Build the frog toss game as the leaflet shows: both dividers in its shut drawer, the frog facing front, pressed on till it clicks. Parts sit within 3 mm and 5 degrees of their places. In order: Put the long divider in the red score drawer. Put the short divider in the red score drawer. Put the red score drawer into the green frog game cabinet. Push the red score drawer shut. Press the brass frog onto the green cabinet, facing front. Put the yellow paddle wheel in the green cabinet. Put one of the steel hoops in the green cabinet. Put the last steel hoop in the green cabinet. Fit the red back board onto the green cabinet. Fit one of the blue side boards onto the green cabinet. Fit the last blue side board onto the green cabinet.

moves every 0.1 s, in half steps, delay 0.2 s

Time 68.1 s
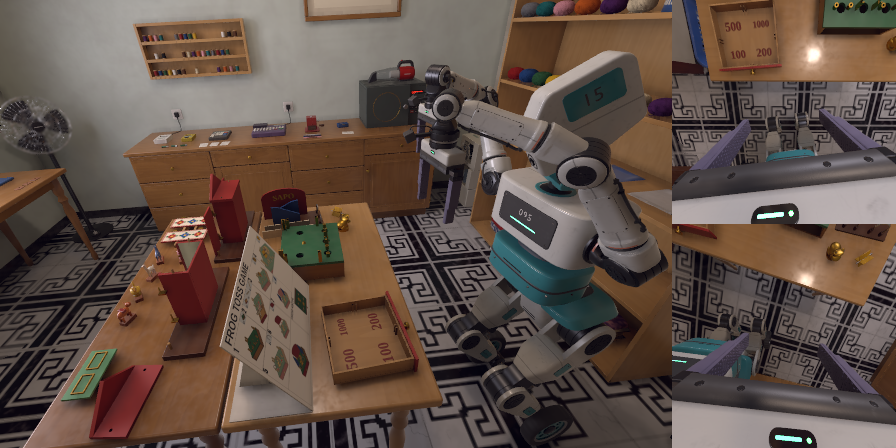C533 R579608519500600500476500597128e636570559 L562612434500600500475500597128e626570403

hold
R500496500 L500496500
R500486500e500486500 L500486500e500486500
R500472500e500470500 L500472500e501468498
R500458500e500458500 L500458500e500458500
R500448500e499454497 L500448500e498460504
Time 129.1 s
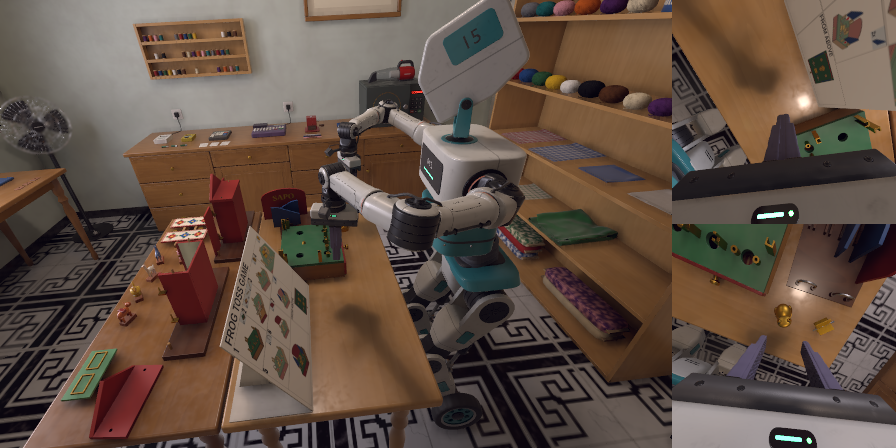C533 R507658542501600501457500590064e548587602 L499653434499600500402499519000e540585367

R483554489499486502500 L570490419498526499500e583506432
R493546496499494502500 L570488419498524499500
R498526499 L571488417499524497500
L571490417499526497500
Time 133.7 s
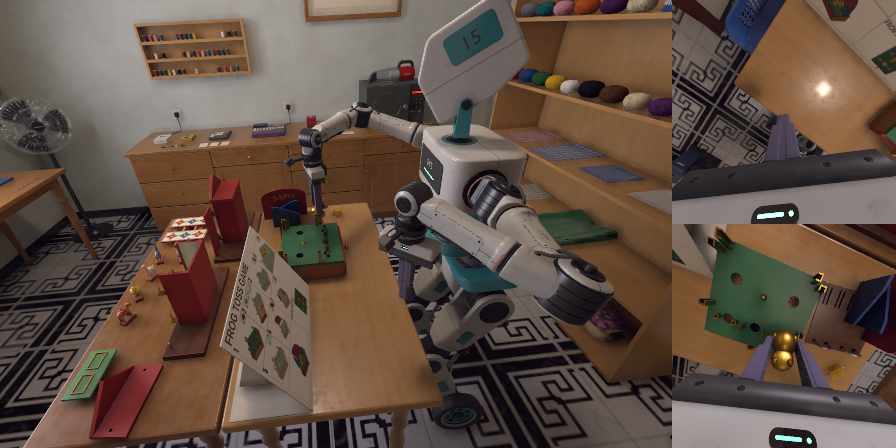C533 R472647501502600500477500597043e519579558 L537647390500600500421500561000e590597340

R458530450498516504500
R474554476498510504500
R487564494
R496562500e494524499
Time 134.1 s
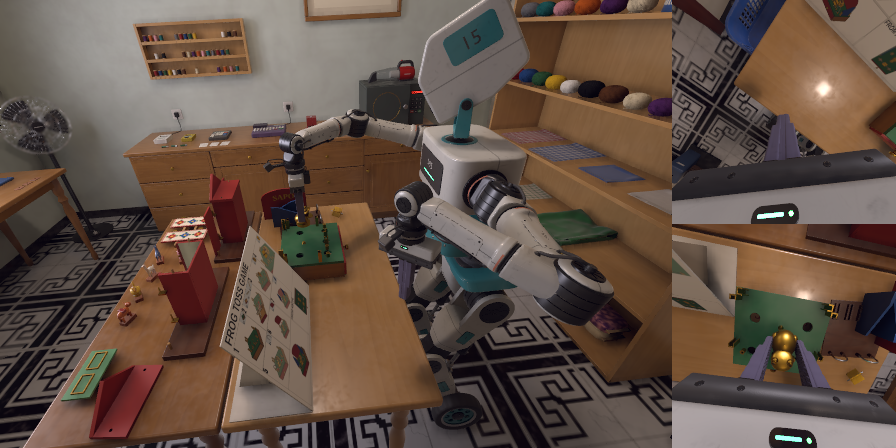C533 R463650489501600500490500599043e515584542 L537647390500600500421500561000e590597340

R500550500500500500500e496516498
R500526500
hold
hold
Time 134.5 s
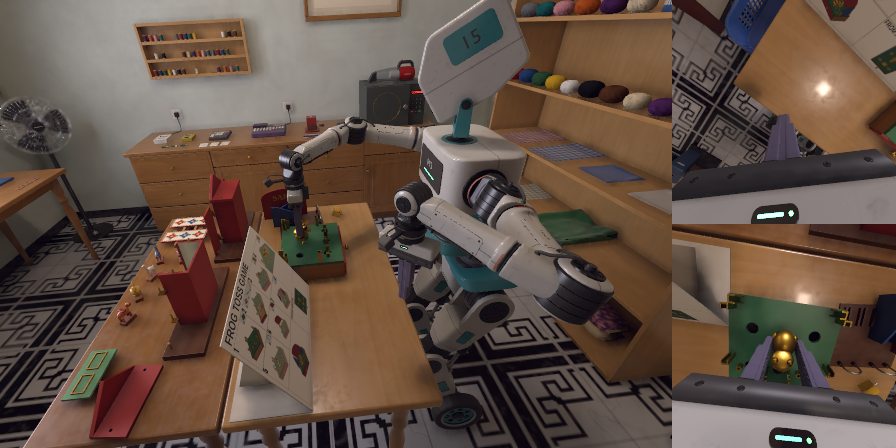C533 R462663489500600500491500600043e515588542 L537648390500600500421500561000e591597340

hold
hold
R504504500
R510510498500498500500
R509516500
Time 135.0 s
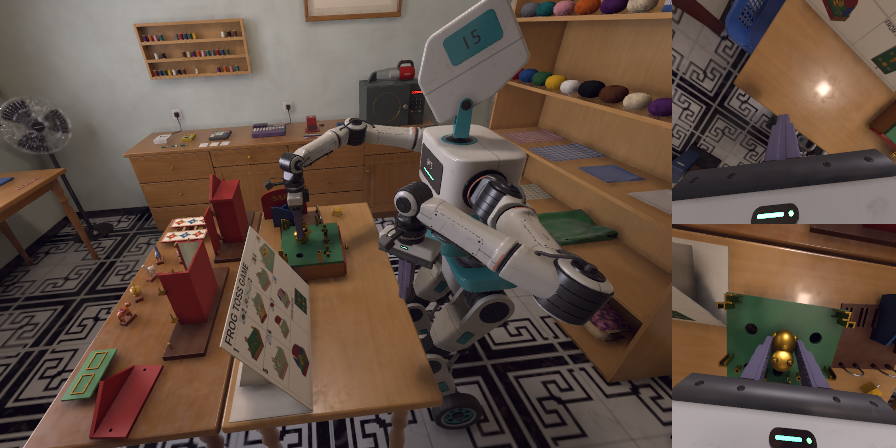C533 R462663489500600500491500600043e515588542 L537647390500600500421500561000e590597340

R504518500
R502522501
R500526500
R502534501
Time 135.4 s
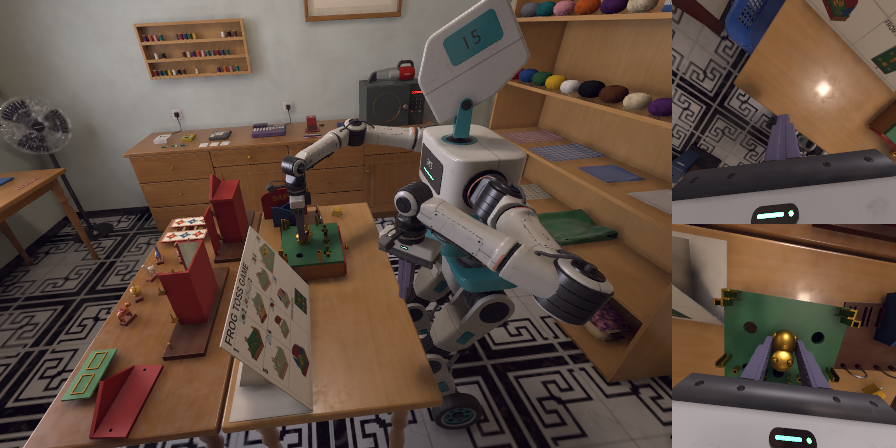C533 R463667488500600500490500599043e514590543 L537647390500600500421500561000e590597340

R502544501
R502544501
hold
hold
